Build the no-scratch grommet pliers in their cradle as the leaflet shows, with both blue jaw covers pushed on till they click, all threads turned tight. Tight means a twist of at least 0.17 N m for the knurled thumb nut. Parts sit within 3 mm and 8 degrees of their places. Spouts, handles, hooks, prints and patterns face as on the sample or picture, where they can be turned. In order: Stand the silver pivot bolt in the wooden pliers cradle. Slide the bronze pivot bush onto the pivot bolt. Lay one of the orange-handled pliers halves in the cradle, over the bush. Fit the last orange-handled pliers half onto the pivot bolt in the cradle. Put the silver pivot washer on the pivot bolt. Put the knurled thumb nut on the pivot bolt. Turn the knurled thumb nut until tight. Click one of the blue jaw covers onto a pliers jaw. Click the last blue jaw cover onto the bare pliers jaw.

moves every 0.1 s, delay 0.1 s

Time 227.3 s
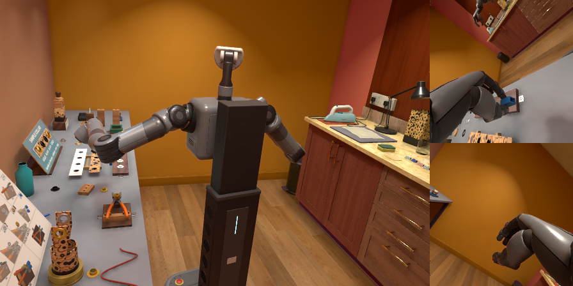C520 R564628736486582556481442579026t516525624i525568624m506568624r487540566e623649623 L386678625496596529424516436001t517465623i525441624m506455566r487458558e415621523

B432501483
B434501481
B436501482
B439501484
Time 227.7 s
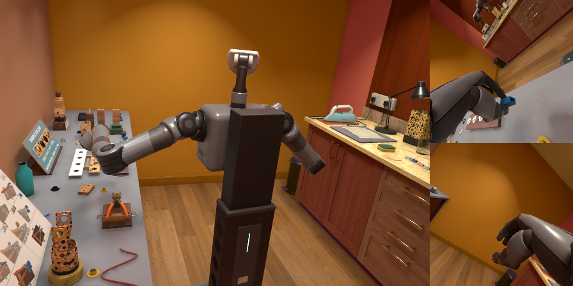C520 R584628706489582556485442580026t516525624i525568624m506568624r487540566e636649591 L400678605497596529421516441001t517465623i525441624m506455566r487458558e424621502

B442501485
B445501485
B448501486
B451501488
